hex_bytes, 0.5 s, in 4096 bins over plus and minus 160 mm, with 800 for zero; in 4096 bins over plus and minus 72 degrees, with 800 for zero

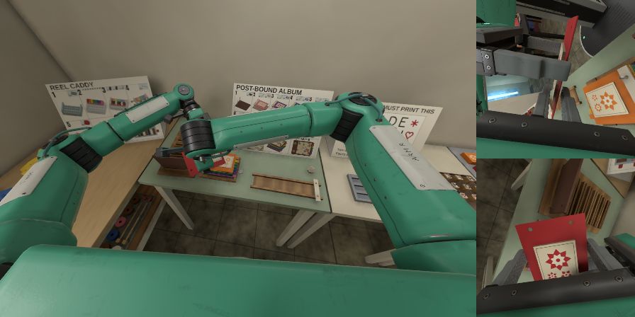R -132 422 354, -22 86 47, -38 -51 77, 99. L -98 410 402, 49 49 -72, -21 87 45, 18. Camera 1392, 0 77 64, 100 0 0

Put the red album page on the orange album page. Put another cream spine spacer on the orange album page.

7A580485883E7F184A2547947D94FC7EA7C87B4D66
